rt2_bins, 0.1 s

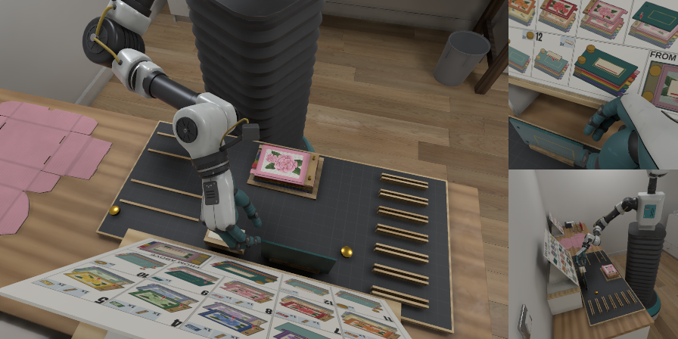R 473 -483 148, 47 29 -84, 54 -84 0, 18, tips 15 30 124, 23 63 125, 6 63 125, -10 40 66, -22 39 60. Base. Camera 648 -627 725, -40 35 -85, 69 73 -3

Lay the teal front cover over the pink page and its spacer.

0 128 128 128 128 128 128 207 128 128 128 128 128 128 128 128 128 128 128 128 128 128 128 128 128 128
